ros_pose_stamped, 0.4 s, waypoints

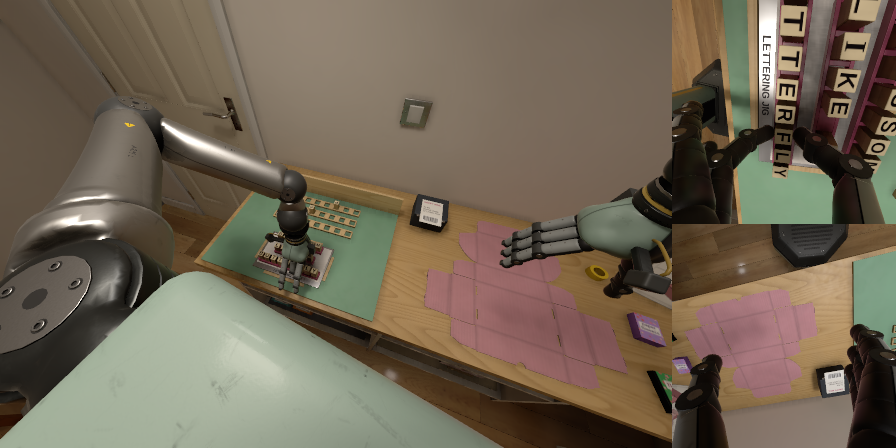R 436 -212 375, 0 0 -100, 0 100 0, 126, tips 0 -75 145, 23 74 147, 0 74 147, -23 74 147. L 357 291 58, -8 0 -100, 99 14 -8, 18, tips 0 19 145, 23 -85 142, 0 -17 147, -23 -79 144. Base. Head 28 53. Camera 120 35 713, 53 28 -80, 47 -88 0
right_pose: {position: {x: 0.4363, y: -0.2121, z: 0.3755}, orientation: {x: 0.000, y: -1.000, z: 0.000, w: 0.001}}
right_gripper: {position: 0.1261}
right_thumb: {thumb_x: 0.0000, thumb_y: -0.0753, thumb_z: 0.1451}
right_index: {index_x: 0.0230, index_y: 0.0736, index_z: 0.1467}
right_middle: {middle_x: 0.0000, middle_y: 0.0736, middle_z: 0.1467}
right_ring: {ring_x: -0.0230, ring_y: 0.0736, ring_z: 0.1467}
left_pose: {position: {x: 0.3569, y: 0.2909, z: 0.0584}, orientation: {x: -0.654, y: -0.755, z: 0.027, w: 0.032}}
left_gripper: {position: 0.0184}
left_thumb: {thumb_x: 0.0000, thumb_y: 0.0187, thumb_z: 0.1449}
left_index: {index_x: 0.0230, index_y: -0.0854, index_z: 0.1421}
left_middle: {middle_x: 0.0000, middle_y: -0.0173, middle_z: 0.1467}
left_ring: {ring_x: -0.0230, ring_y: -0.0788, ring_z: 0.1442}
base: {forward: 0.0000, left: 0.0000, turn_left: 0.000}
head: {pan: 0.488, tilt: 0.919}

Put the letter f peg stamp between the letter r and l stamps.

right_pose: {position: {x: 0.4362, y: -0.2120, z: 0.3755}, orientation: {x: 0.000, y: -1.000, z: 0.000, w: 0.002}}
left_pose: {position: {x: 0.3571, y: 0.2908, z: 0.0666}, orientation: {x: -0.654, y: -0.755, z: 0.027, w: 0.032}}
left_gripper: {position: 0.0235}
left_thumb: {thumb_x: 0.0000, thumb_y: 0.0222, thumb_z: 0.1449}
left_index: {index_x: 0.0230, index_y: -0.0995, index_z: 0.1324}
left_middle: {middle_x: 0.0000, middle_y: -0.0194, middle_z: 0.1467}
left_ring: {ring_x: -0.0230, ring_y: -0.0981, ring_z: 0.1323}
base: {forward: -0.0001, left: 0.0001, turn_left: 0.000}
